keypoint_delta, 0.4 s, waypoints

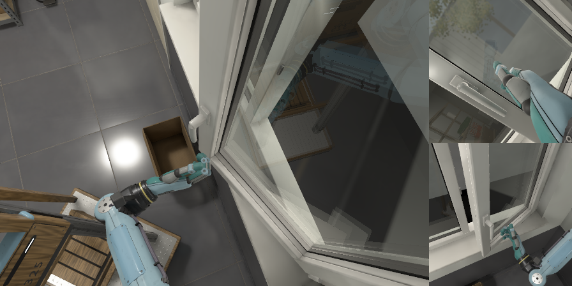R -27 698 188, 34 -8 94, 94 -5 -34, 0, tips 65 96 80, 23 81 105, 5 84 111, -13 79 106, -31 69 91. Camera 2083, 5 96 28, 100 -5 0

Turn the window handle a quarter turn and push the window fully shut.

R501499567500500500500500500i500501501m500500500r500500500
